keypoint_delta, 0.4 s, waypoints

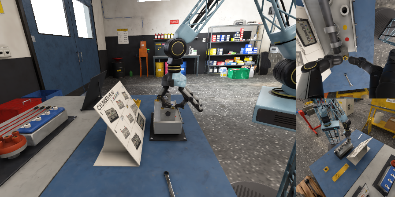R 114 294 695, 0 100 0, 96 0 -28, 14, tips 0 -20 158, 30 125 157, 0 18 160, -30 125 157. Base. Camera 465, -1 33 94, 100 3 0

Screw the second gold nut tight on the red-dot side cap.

R500500500508501499493501503t500505500i500499500m500495500r500499500 B500500500
